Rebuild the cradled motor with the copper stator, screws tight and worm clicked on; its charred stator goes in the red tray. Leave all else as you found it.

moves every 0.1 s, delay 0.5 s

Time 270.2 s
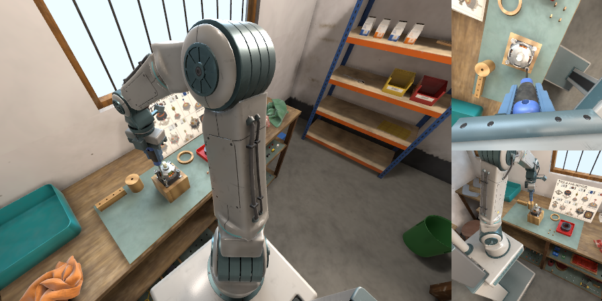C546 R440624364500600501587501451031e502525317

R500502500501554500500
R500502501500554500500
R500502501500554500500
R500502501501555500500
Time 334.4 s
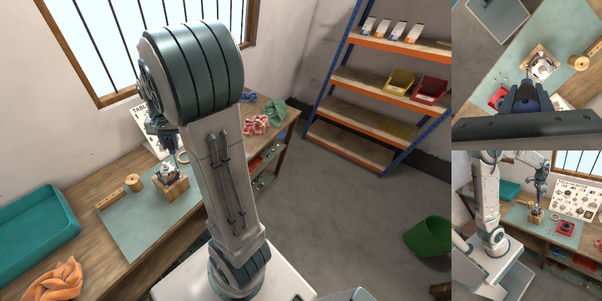C546 R452622376500600500403500475031e493524309

R500499501500447500500
R500500501500447500500
R500500501500447500500
R499500501500447500500
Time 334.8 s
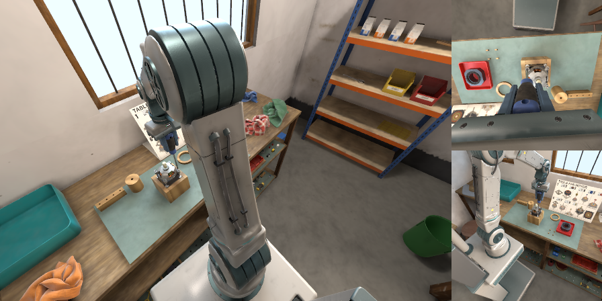C546 R453622376500600501450501413031e494524310

R499500500500447500500
R499500500500448500500
R499499500500448501500
R499500500500451501500
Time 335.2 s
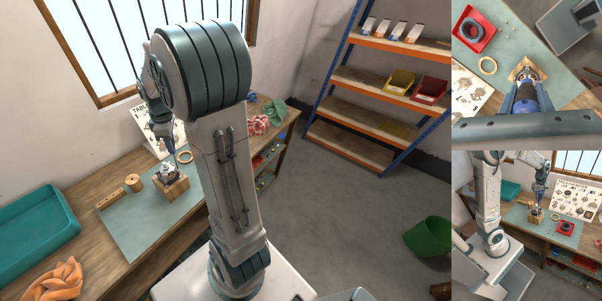C546 R453622376500600501528501404031e495524310

R500504500500469500500
R500507500500489500500
R500505500
hold
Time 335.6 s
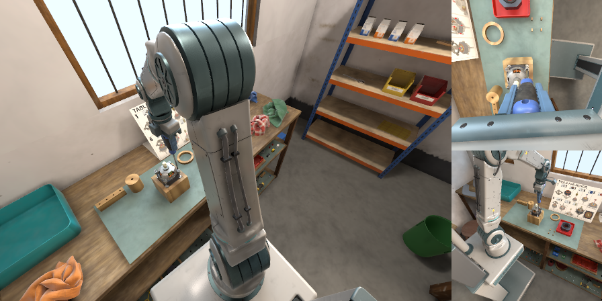C546 R452622377499600502592501461031e497524311

R500502500500500500500
hold
R500502500500504500500
R500502500500522500500
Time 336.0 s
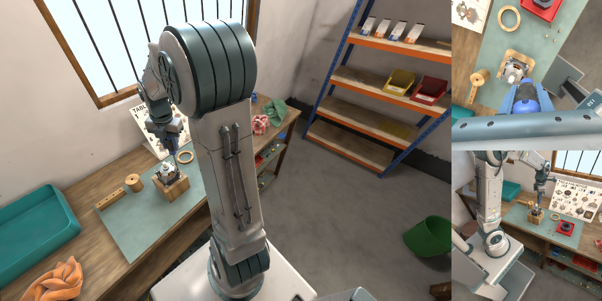C546 R452623377499600501598501478031e497524312

R500502500500542500500
R500502500500552500500
R500502500500554500500
R500502499500554500500
R500502499500554500500
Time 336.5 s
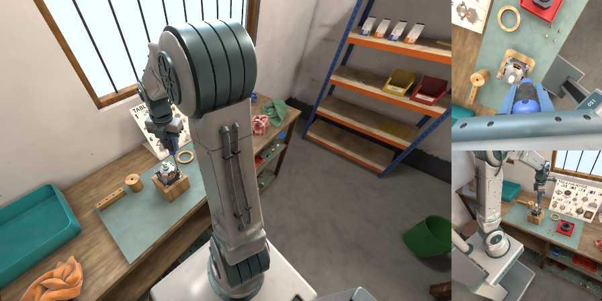C546 R452623377499600502596501473031e496524312

R500502499500554500500
R500502500500554500500
R500502500500554500500
R499502499500554501500
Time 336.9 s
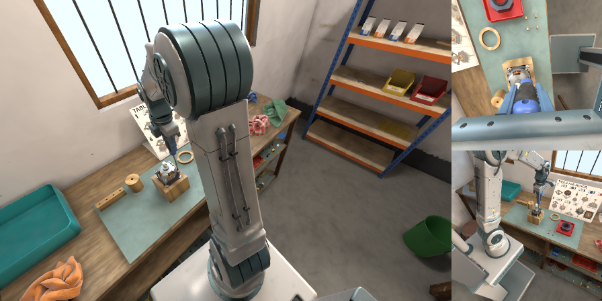C546 R452623377500600501551501414031e495524311

R499502499500554500500
R499502500500554500500
R499502500500554501500
R499502500500554501500
